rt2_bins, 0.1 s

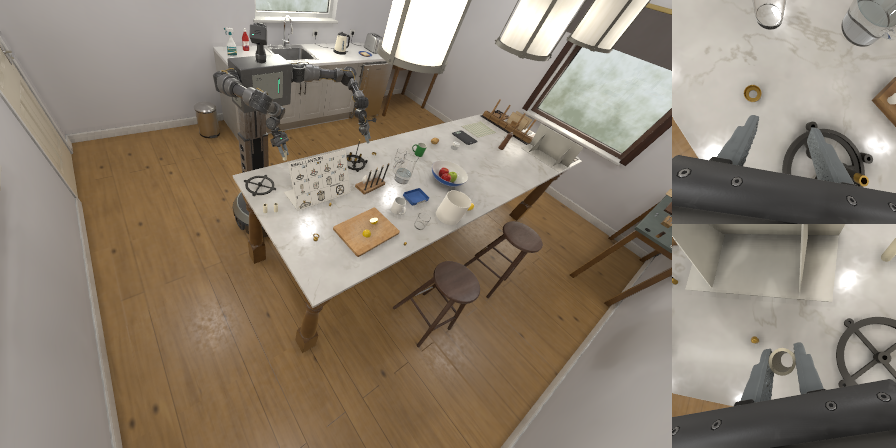R 440 -57 181, 51 13 -85, 25 -97 0, 25. L 530 642 161, 40 32 -86, 62 -78 -1, 60. Base. Camera 1758 -919 1303, -44 51 -74, 62 77 16

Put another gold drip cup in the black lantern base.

0 128 128 128 128 128 128 254 130 143 117 129 128 136 117 128 128 128
